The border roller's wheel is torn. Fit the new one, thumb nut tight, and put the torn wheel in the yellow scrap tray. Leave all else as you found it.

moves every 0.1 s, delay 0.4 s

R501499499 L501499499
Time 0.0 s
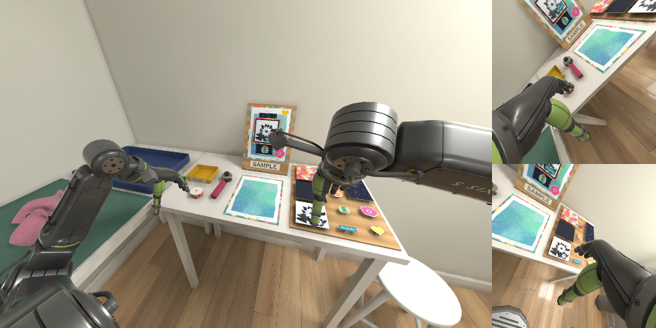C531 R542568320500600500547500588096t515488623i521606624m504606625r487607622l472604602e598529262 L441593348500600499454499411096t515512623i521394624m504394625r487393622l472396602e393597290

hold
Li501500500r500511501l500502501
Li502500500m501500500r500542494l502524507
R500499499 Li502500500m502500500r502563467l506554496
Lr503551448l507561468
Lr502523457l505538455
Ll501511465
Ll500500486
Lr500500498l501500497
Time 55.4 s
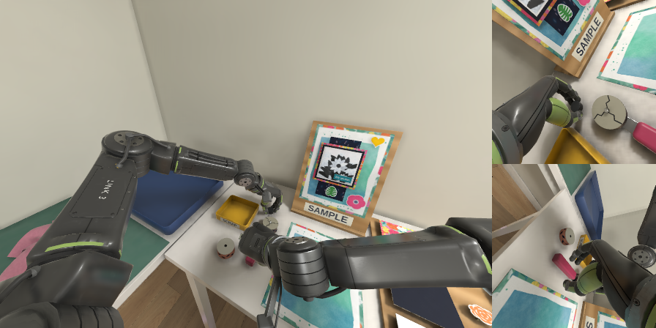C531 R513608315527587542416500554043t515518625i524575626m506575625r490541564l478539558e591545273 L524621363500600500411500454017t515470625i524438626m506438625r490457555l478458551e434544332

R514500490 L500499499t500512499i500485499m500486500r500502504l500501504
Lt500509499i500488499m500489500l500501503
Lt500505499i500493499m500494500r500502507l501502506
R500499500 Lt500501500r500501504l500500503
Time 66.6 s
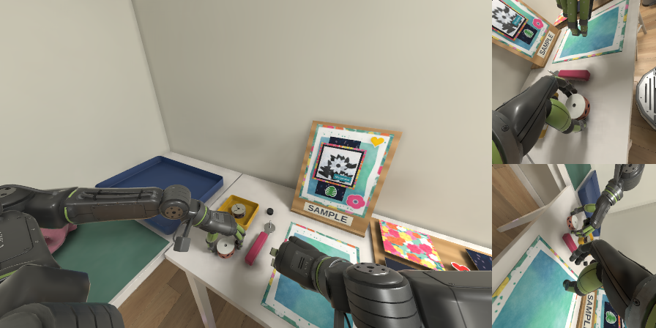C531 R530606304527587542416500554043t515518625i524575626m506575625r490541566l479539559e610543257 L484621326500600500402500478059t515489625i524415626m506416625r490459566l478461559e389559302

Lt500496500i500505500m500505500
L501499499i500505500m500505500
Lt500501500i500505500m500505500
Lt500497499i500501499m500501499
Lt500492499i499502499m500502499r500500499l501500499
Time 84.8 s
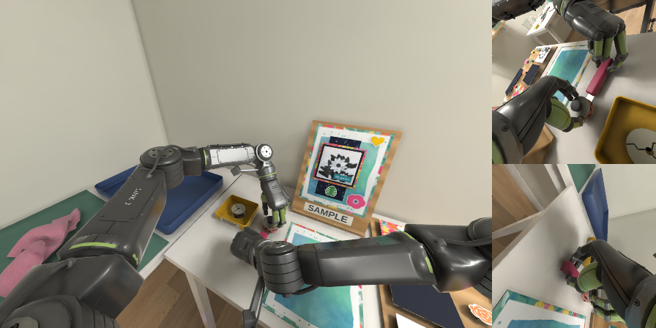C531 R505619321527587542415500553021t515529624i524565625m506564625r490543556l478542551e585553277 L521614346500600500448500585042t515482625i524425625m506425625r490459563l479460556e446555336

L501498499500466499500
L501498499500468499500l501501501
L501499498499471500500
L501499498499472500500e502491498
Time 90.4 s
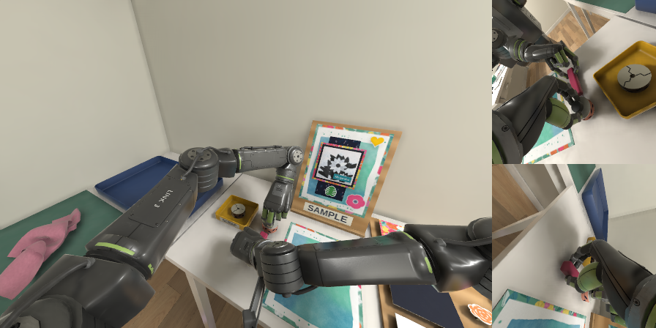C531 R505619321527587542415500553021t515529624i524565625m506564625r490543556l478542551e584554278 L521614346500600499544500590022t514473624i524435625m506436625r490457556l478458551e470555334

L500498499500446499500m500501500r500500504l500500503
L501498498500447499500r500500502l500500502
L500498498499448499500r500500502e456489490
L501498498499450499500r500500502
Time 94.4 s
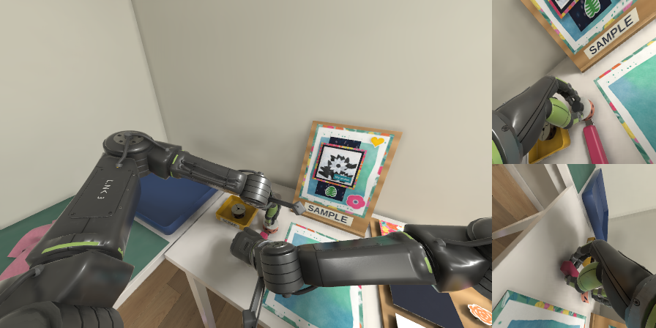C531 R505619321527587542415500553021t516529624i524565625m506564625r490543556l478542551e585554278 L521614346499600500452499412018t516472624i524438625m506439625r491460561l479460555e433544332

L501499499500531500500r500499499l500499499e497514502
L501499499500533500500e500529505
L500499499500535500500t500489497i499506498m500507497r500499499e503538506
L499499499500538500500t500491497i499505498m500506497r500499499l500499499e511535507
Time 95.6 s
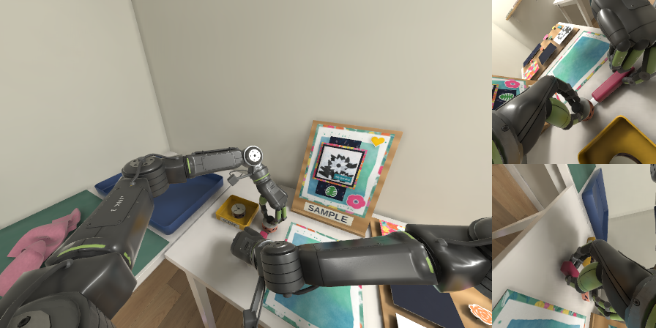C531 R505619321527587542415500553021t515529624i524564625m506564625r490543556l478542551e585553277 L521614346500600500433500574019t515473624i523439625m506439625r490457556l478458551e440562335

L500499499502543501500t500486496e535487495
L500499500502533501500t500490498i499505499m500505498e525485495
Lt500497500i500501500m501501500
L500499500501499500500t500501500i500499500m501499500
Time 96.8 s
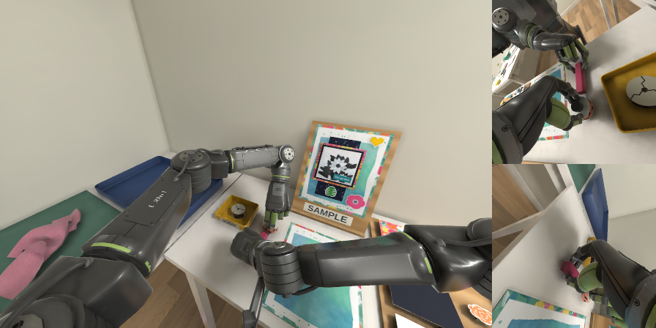C531 R504619321527587542415500553021t515529624i524564625m506564625r490543556l478542551e584554278 L521614346500600500514500599033t515478625i524431626m507430626r490457556l478458551e464557335

L500498498500447499500e456488490
L501498498500450499500r500500502
L501498498500457499500r500499501e477478490
Rt503522493m499488495 L501498498500464499500r500499501
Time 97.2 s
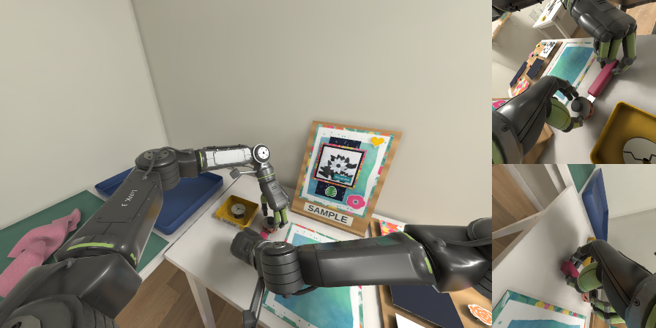C531 R505619321527587542415500553021t515529624i524564625m506564625r490543556l478542551e585554277 L521614346500600500440500580042t515482624i524424626m506424625r490461562l479461557e443556335

L501498498500467500500r500499501
L501499498499469500500
L501499498499471500500e500486497
L500499498500471500500e499501500
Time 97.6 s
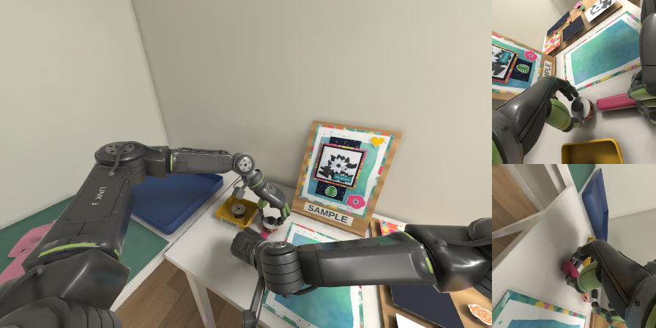C531 R505619321527587542415500553021t515529624i524564625m506564625r490543556l478542551e585554278 L521614346500600500402499518042t515482624i524424626m506425625r490461565l479461559e428548331

L500499498500470500500e499514503
L500499499500464500500e505525507
L501499500500457500500e515523510
L502499500500452499500
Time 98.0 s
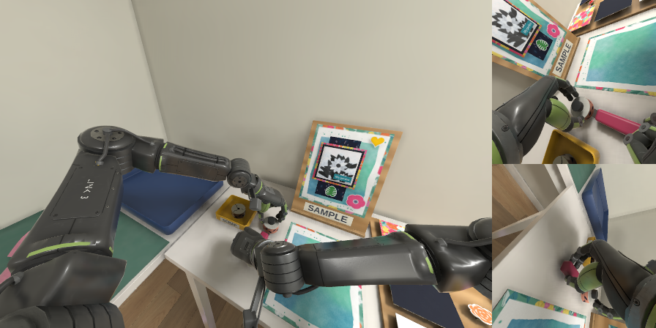C531 R505619321527587542415500553021t516529624i524564625m506564625r490543556l478542551e585554278 L521614346499600500404499472042t515482624i524424626m506425625r490460566l479461559e427540329

L502499499500448500500t500498500i499503500m500502500
L501498499500446500500t500495500i499506500m500505500e549498509
L501498499500447500500t500495500i500506500
L500499499500452501500t500495500i500506500m500505500e546501503
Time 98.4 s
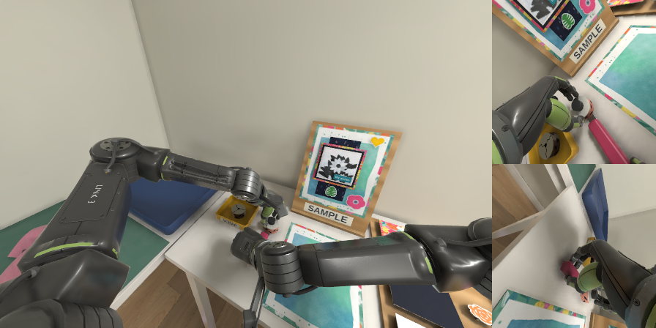C531 R505619321527587542415500553021t516529624i524564625m506564625r490543556l478542551e585554278 L521614346499600500433499426042t515482624i524424626m506425625r490460566l479461559e430548331

Rt501523492m500489495 L500500498499458501500t500496500i500506500m500505500e539498500
L501499498499469501500t500496500i500506500m500505500e531490497
L501498498500480501500t500495500i500506500m500505500e522487496
L500498499500489501500t500495500i500506500m500505500
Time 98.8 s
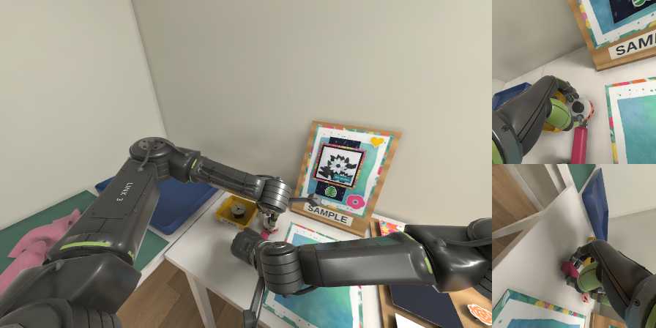C531 R505619321527587542415500553021t516529624i524564625m506564625r490543556l478542551e585554278 L521614346501600500495500400035t515479624i523429626m506428625r490460566l479461559e448549335

L500499499500496500500t500495500i500501499m500505500
Lt500500499m500505500
Lt501495498i499505498m500501499
Lt501490497i499508498m500503498r500500498l500499498
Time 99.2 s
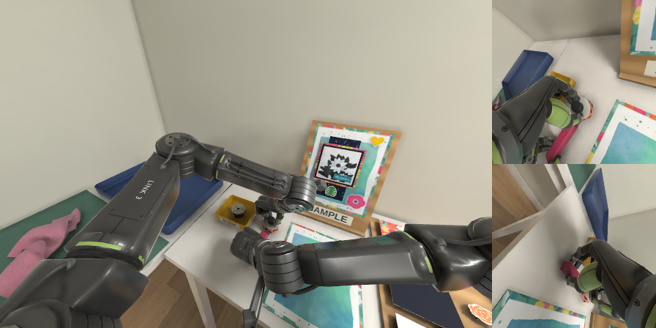C531 R505619321527587542415500553021t515529624i524564625m506564625r490543556l478542551e584553278 L521613346500600500551500414023t515473625i524436626m506435625r490460566l479461559e461545335

L500499499500506500500t501490498i499507499m500502498r500500497l501500497
L500499499500514500500t501490498m500503499l501500497
L500499499500523500500t501489498i499507499m500503499r500500497l501500497e483494500
L500499499501533500500t501488497i499508498r500500497
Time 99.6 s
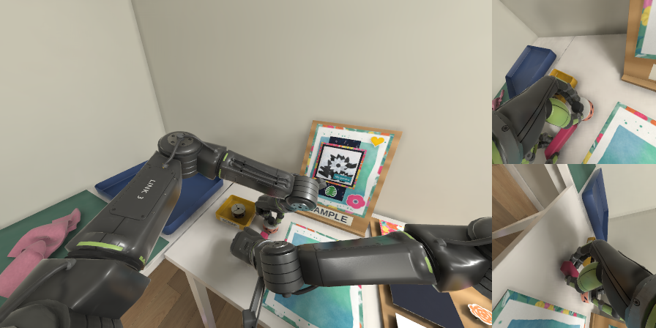C531 R505619321527587542415500553021t516529624i524564625m506564625r490543556l478542551e584553278 L521613346500600500554500416020t515473624i524437625m506438626r490460566l479461560e462545335

L500499498501542500500m500504498l500500498
L500499498500548500500t501486496m500505498r499500497l500500498e456499497
L500499499500552500500t501485496i498509497m500506498l500500498
L499499499501553500500r500499497l500499498e451505492
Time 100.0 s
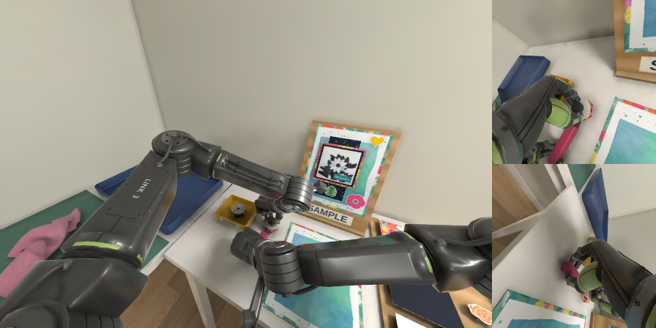C531 R505619321527587542415500553021t515529624i524564625m506564625r490543556l478542551e584553278 L521614346500600499537499407019t515472624i524438626m506438625r491460562l480461556e458544335

L499499499501548500500r500499498
L500499498500543500500l500499499e473496491
L500499498500539500500r500499499l500499499
L500499499500535500500
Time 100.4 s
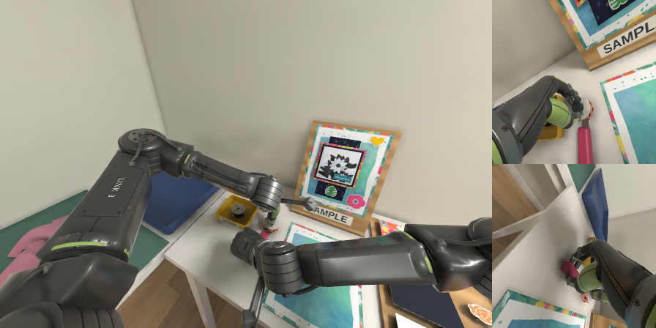C531 R505619321527587542415500553021t516529624i524564625m506564625r490543556l478542551e585554278 L521614346500600500467499406018t516471624i525438626m506438625r490460559l479461553e440544333

L500499500500533500500
L500499500500531499500t500486496i498510497r499499499l500499499
L500499500500531500500e498521503
L500499499500533500500e501532505
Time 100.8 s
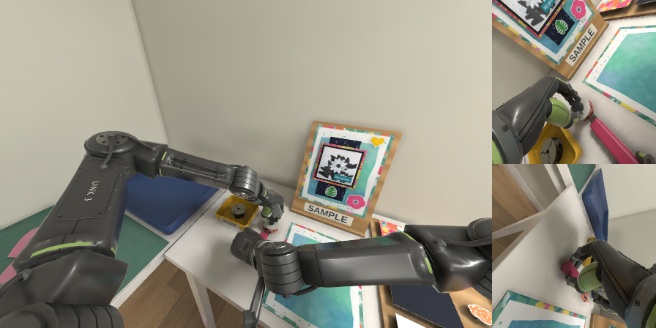C531 R505619321527587542415500553021t516529624i524564625m506564625r490543556l478542551e585554278 L521614345499600501415499447018t516471624i524438626m506438625r490459557l479459552e427543330

L500499499500536500500e506535506
L500499499501540500500
L500499499501546500500
L501499498501550500500
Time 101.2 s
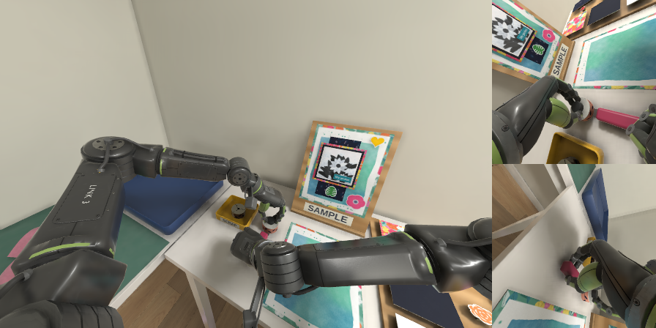C531 R505619321527587542415500553021t515529624i524564625m506564625r490543556l478542551e585554278 L521614346500600500400500492018t515471624i524438626m506438625r490458556l478458551e425548330

L501500499501551500500
L500500499501553501500
L500500499501554501500e554496504
L501500499501553501500
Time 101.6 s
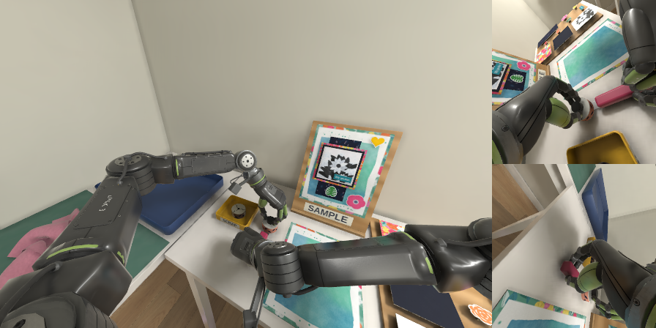C531 R505619321527587542415500553021t515529624i524564625m506564625r490543556l478542551e585554278 L521614346500600500414500550018t515471624i524439626m506438625r490458556l478458551e433560333

L500499499502553501500e549494498
L500499499502549501500e541490495
L500500499501540501500e532482494
L500500499501526501500t501493499i499505499m500503499e520483495
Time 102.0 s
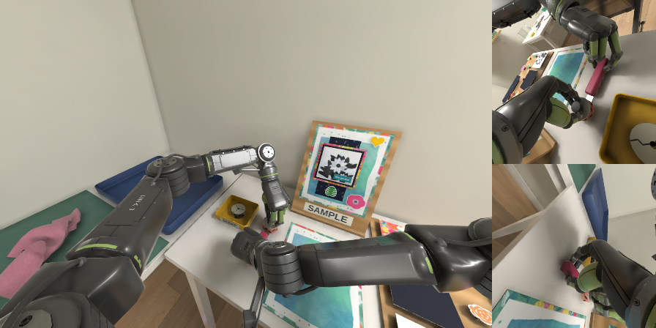C531 R505619321527587542415500553021t515529624i524564625m506564625r490543556l478542551e585553277 L521614346501600499475501597018t515471624i524439626m506438625r490458556l478458551e453561336

L500499500501510500500t500499500i500500501m500500501
L500499500501493500500t500502500i500498500m500498500
L499500500501479500500t500504499i500496499m500496499
L499500500500467500500t500510499i500487498m500489499r500501502l500501501e479502504
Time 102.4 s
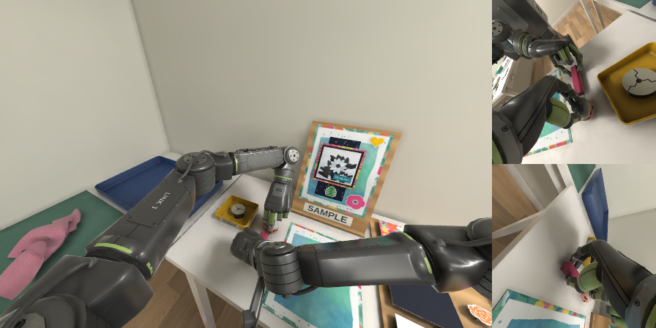C531 R505619321527587542415500553021t515529624i524564625m506564625r490543556l478542551e584554278 L521614346501600499544501590018t515471624i524439626m506438625r490458556l478458551e470557334

L500499499500456500500t500510500i499485499m500487500r501503503l501503503
L500498498500449500500t500506500i499491499m500492500r500501506l500501504e456501504
L499498498499447499500i499498500r500500504l500501503
L499498499500447499500r500500503l501500505e448497498
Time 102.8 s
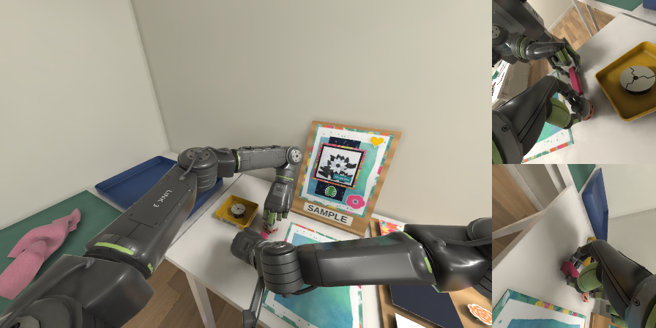C531 R505619321527587542415500553021t515529624i524564625m506564625r490543556l478542551e584554278 L521614346500600500544500590021t515473625i525437626m506436626r490458556l478458551e469555335

L500498499500447500500r500500502e450492494
L501497498500448499500i500501500r500500502l501500504
L501498498500448499500r500500502l500500502e459486489
L501498498500452499500r500500502
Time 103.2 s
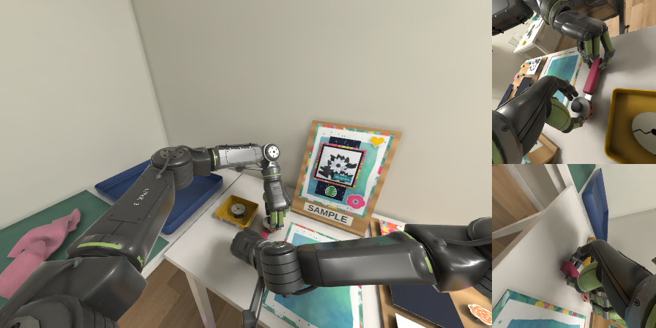C531 R505619321527587542415500553021t515529624i524564625m506564625r490543556l478542551e584553278 L521614346500600500467500594043t515482624i524424625m506424625r490460561l478460555e451556336

L501498498500461499500r500500502e483477491
L501499498500467499500e493472492
L501499499500469499500
L501498498500471500500
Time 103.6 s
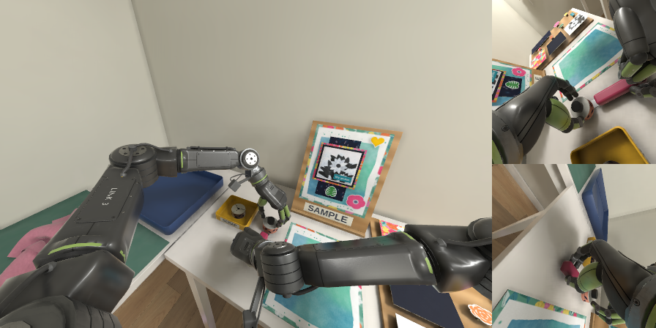C531 R505619321527587542415500553021t515529624i524564625m506564625r490543556l478542551e585554278 L521614346499600500410499543043t515482624i524425625m506424625r490460564l479461559e432551333

L501498497499473500500e504485497
L500499498499473500500e500503501
L500499499500472500500e498514504
L501499500500466500500e502522507
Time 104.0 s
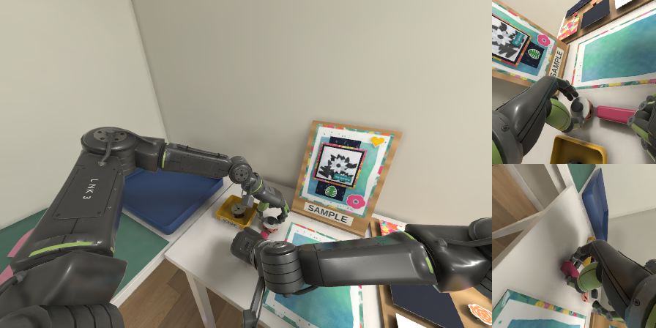C531 R505619321527587542415500553021t515529624i524564625m506564625r490543556l478542551e585553278 L521614346500600501401500490043t515482624i524425625m506424625r490460566l479461559e428539329

L501499500500459500500e512524510
L501499500500453500500
L502498499500449500500
L502498498500447500500t500496500i500504500m500504500e549496508
